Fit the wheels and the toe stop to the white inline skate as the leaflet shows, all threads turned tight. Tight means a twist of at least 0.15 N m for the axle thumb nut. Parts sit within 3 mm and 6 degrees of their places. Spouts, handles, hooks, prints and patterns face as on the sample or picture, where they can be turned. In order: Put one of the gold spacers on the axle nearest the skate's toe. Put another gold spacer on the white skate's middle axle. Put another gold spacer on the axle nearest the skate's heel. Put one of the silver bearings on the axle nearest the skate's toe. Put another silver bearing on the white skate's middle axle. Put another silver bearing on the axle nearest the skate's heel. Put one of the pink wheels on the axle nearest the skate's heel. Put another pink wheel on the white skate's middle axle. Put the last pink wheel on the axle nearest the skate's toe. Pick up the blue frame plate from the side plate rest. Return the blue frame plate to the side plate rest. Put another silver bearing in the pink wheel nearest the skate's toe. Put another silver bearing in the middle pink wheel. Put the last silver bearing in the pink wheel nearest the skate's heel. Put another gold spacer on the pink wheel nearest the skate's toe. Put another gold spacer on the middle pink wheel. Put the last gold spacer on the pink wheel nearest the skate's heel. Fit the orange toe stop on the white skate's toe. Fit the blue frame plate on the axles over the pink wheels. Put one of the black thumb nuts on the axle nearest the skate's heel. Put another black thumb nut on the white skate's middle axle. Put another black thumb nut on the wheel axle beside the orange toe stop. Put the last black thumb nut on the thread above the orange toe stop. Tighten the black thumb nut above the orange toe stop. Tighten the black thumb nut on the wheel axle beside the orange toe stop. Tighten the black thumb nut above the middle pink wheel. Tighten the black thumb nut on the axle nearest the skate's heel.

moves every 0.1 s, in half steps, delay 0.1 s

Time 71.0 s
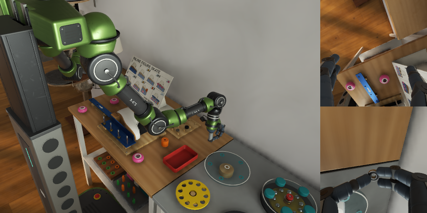C534 R578725505540590518565458564009t500487628i512513630m488513631e492672468 L391688658500600500598500518126t500575645i512426647m488426647e370669577

R409498453559610515500
R392498459556608522500
R370494466551606529500
R351490473546604535500
R337484482536596539500
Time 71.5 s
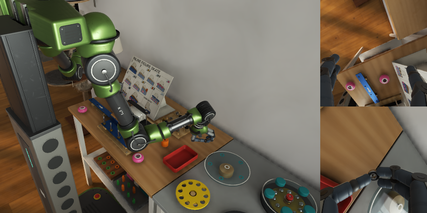C534 R559725497545587519589457485009t500487628i512513630m488513631e472683454 L391688658500600500598500518126t500575645i512426647m488426647e370669577

R332480488527586542500
R331474495516572544500
R332470499509562544500
R333468505502550541500i500493497m500492495
R334466510497542537500
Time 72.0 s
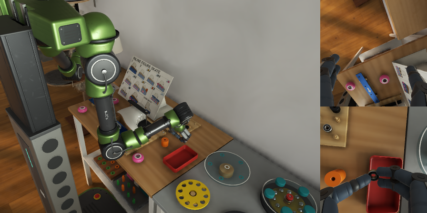C534 R525720495528595511574486434009t500487628i512513630m488513631e448687445 L391688658500600500598500518126t500575645i512426647m488426647e370669577

R334464514495534534500
R334460517494526528500
R335458519493520523500
R336458520494514520500
R338456524493508519500
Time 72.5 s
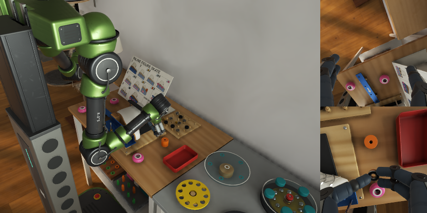C534 R491713498510599504560497420009t500487628i512513630m488513631e433686434 L391688658500600500598500518126t500575645i512426647m488426647e370669577

R339456525492504517500
R337460527491502513500
R337470527493500507500
R346500526498500504500
R363532522502500503500
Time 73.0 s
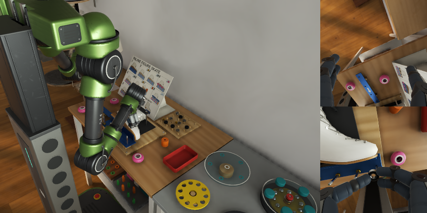C534 R459705504502600497558497419009t500487628i512513630m488513631e433684420 L391688658500600500598500518126t500575645i512426647m488426647e370669577

R403556514505500504500
R443564507
R476548503506498501500
R491528501
hold
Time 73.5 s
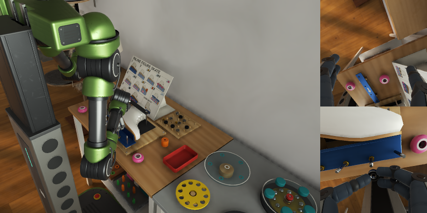C534 R443714506500600499558499419009t500487628i512513630m488513631e441681410 L391688658500600500598500518126t500575645i512426647m488426647e370669577

hold
R501500497
hold
R506502501t500508495i500495498m500493496
R510510508t500506497i500496499m500494497
R512516511i500497499m500495497
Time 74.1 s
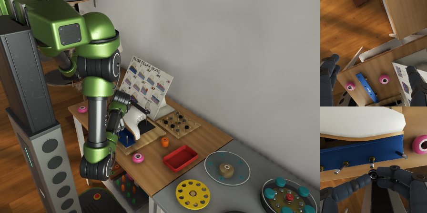C534 R443715507500600500559500419009t500487628i512513631m488513631e441681409 L391688658500600500598500518126t500575645i512426647m488426647e370669577

R508520509t500505497
R505518504i500498499
R502518499t500504498m500496498
R501522497
R501530497
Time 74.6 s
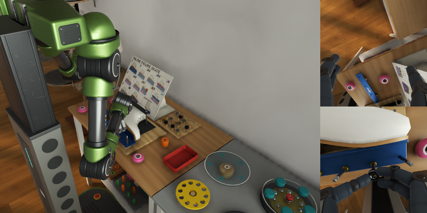C534 R444720508500600500559500419009t500487628i512513631m488513631e440681411 L391688658500600500598500518126t500575645i512426647m488426647e370669577

R501540497
R501546497
R501546497
R500544496
R500536496
